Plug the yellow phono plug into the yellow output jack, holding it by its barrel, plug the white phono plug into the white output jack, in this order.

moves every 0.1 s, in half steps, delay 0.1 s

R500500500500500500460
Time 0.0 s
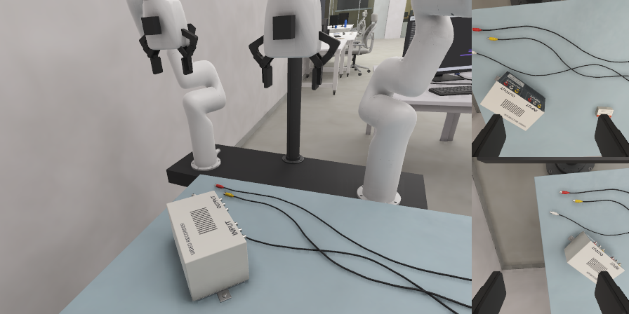C527 R456530429500600500589500454089e436501526 L524534389500600500589500454089e616498433

R503510500500506500460 L503500500
R509524498500516503460 L504500499
R516542498499524506460 L510500500
R520552497498532507463 L516500500
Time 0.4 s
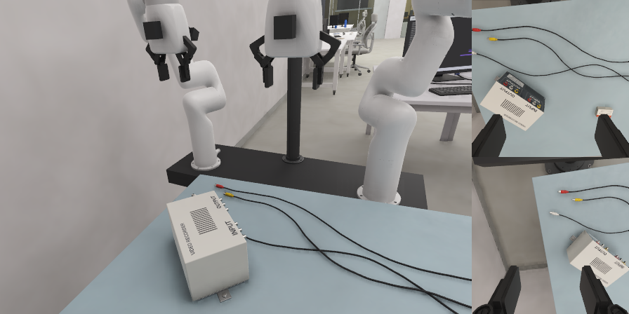C527 R458534429498600500584502445042e437501527 L525534389500600500589500454089e617498433

R520560497498538507500 L523500500
R523560497497538505500 L526500500
R523562497498536507500 L531500501
R523560497498536507500 L535500503
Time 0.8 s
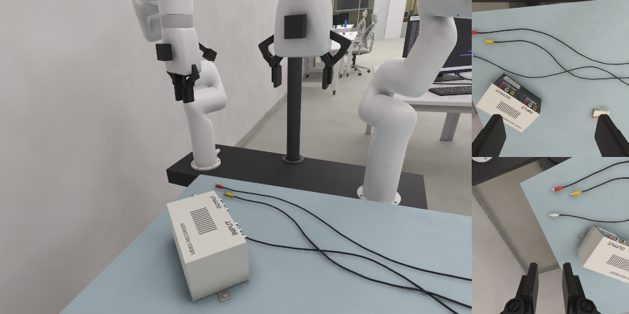C527 R463547428493600500565505424026e439501529 L530534389500600500589500454089e621499434

R523562497497538505500 L540500502
R523562497497538505500 L541500500
R522560498497538505500 L544500501
R523560497498536507500 L547500498
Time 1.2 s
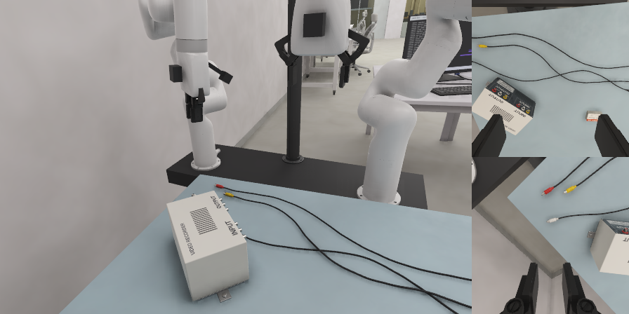C527 R468561427488599501541506409026e442500528 L539535389500600500589500454089e629501436

R523560497498536507500 L548498500
R525560496498536507500 L547500501
R523562497498538507500 L547500501
R523562497497538505500 L547500501
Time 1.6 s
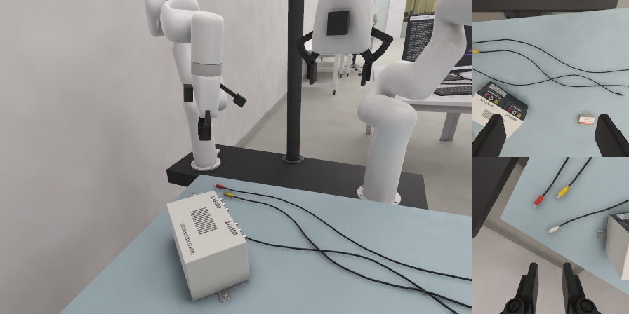C527 R473574427484599504514506401026e447498524 L549534389500600500589500454089e636505438

R522560498497538505500 L547500501
R522560498498536507500 L544500501
R522560495498536507500 L543500499
R523562497497538505500 L540500502
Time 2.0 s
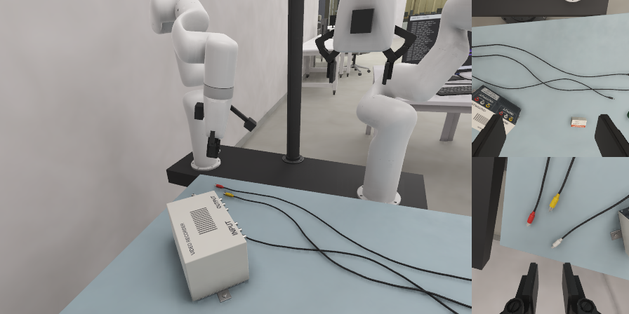C527 R477587426480598508486505401026e451497517 L559534390500600500589500454089e643508440

R523562497497538505500 L537500501
R524560498498536507500 L532500502
R522556498498534507500 L528498500
R519550498498532504500 L523500500
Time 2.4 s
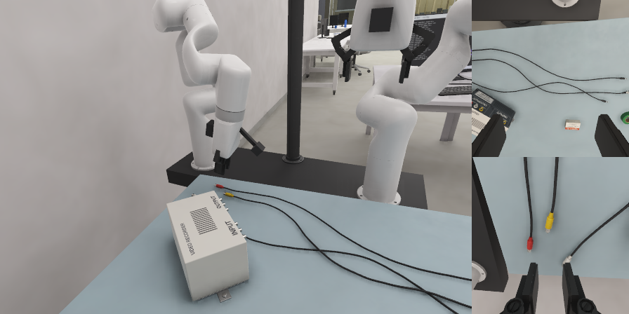C527 R483600426478597512459502409026e457496508 L566534390500600500589500454089e647512442

R513538497497524502500 L517500499
R510526497498514501500 L510500500
R506512501498506501500 L506500501
hold
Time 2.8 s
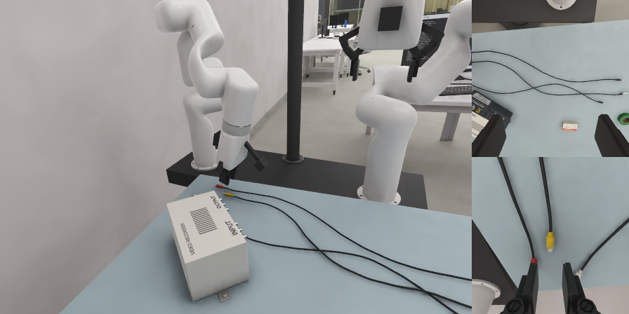C527 R485606425478596514448500415026e459497503 L569534390500600500589500454089e648513443

R501500502
R502500499500500500500
R500500500
hold
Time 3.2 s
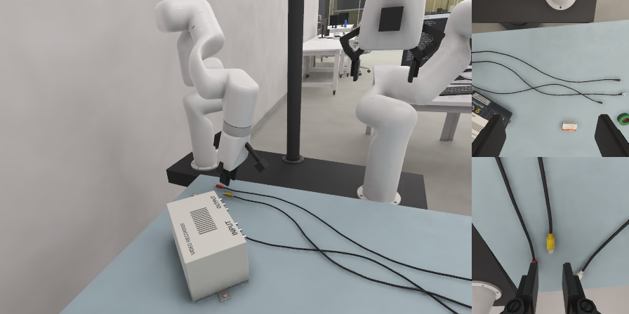C527 R485606425478597514448500415026e459497503 L569534390500600500589500454089e648513443

R500512500
R500532500
R498548501
R500550500
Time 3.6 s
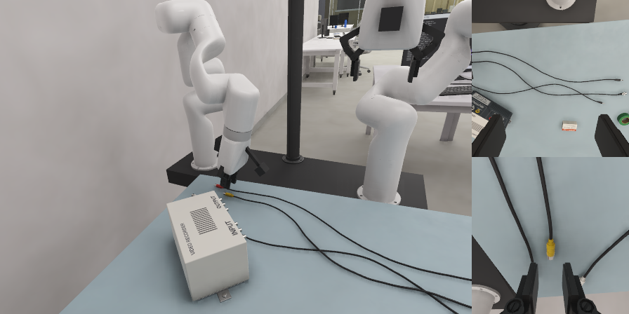C527 R485612425478596514448500415026e460497500 L569534390500600500589500454089e648513443

R500542500
R500530500
R500514497
hold
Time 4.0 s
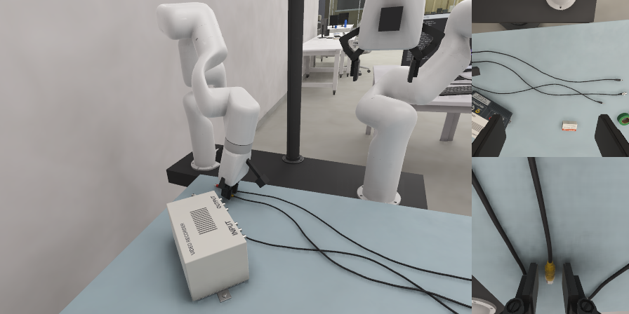C527 R485618425477596514448500415026e462498496 L569534390500600500589500454089e648513443

hold
R500500500499502498474
hold
R500500500500500500500
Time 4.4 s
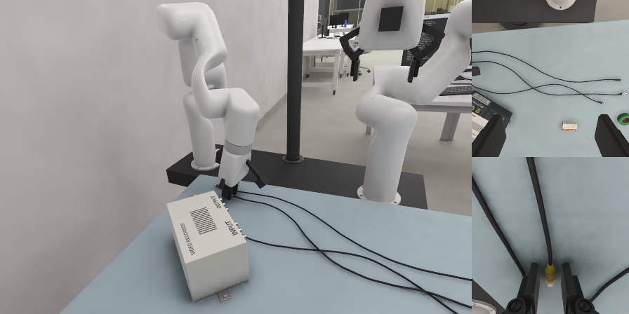C527 R485618425478597513447500415010e462498496 L569534390500600500589500454089e648513443

hold
hold
hold
R500480500500494500500
R500458500500488500500
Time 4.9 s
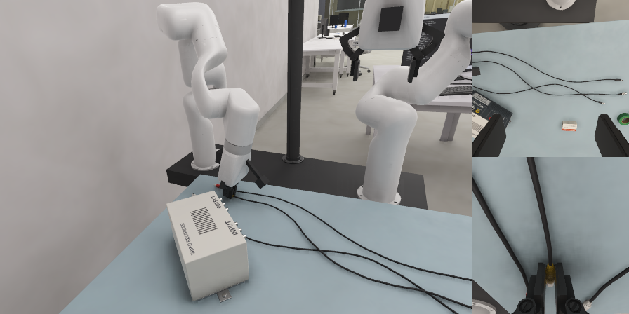C527 R485618425478597514448500415010e462498497 L569534390500600500589500454089e648513443

R503440495500478500500
R504440492501470502500
R510440477500466500500
R516450462501464502500
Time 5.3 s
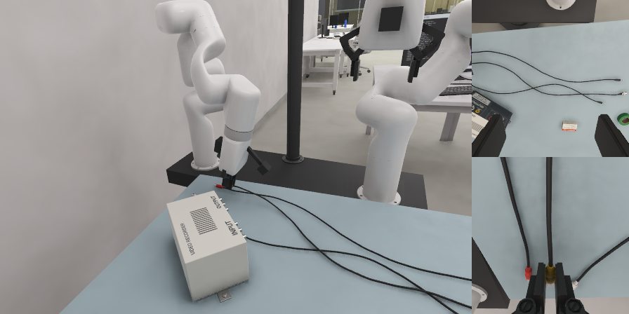C527 R485606424476597509464500407010e459497504 L569534390500600500589500454089e648513443

R521466450501464502500
R525480442501466502500
R526488436500466500500
R529492436500466500500
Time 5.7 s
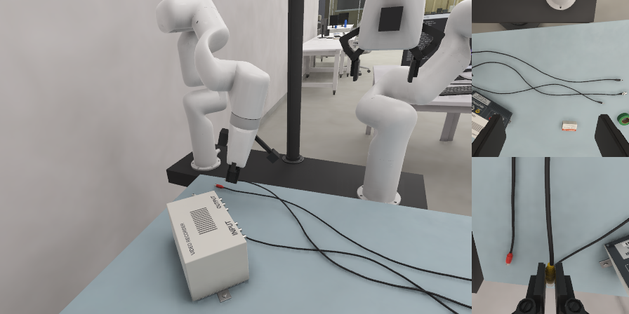C527 R490599413474596503489500401010e462498497 L569534390500600500589500454089e648513443

R527494438499464498500
R526494436499464498500
R522494434497466500500
R522494434498466501500
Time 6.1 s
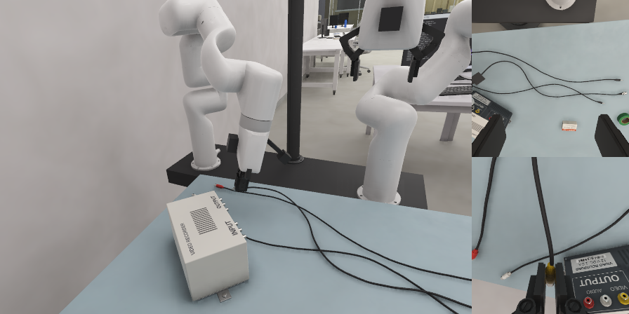C527 R496598399475597496516500401010e466500489 L569534390500600500589500454089e648513443

R512496442500468500500
R504498448500474500500e514512476
R494498457499484498500
R494498467499492498500
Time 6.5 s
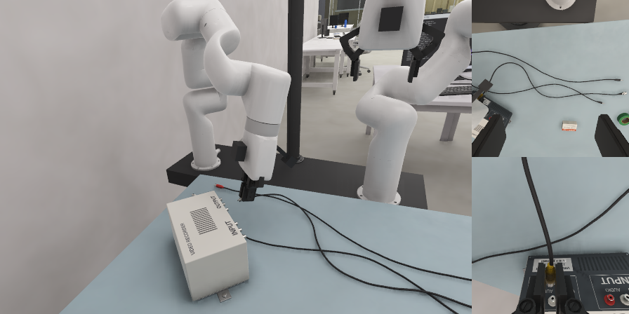C527 R498597387476597491536501407010e469503483 L569534390500600500589500454089e648513443

R491500479
R494500489
R496500495498500501500
hold
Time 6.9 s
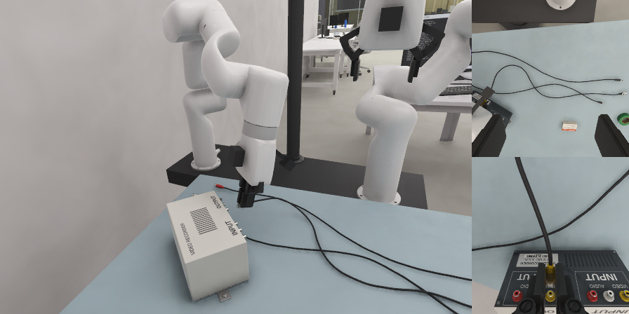C527 R497597383476597490538500408010e469504481 L569534390500600500589500454089e648513443

hold
hold
R494500499
R490500497
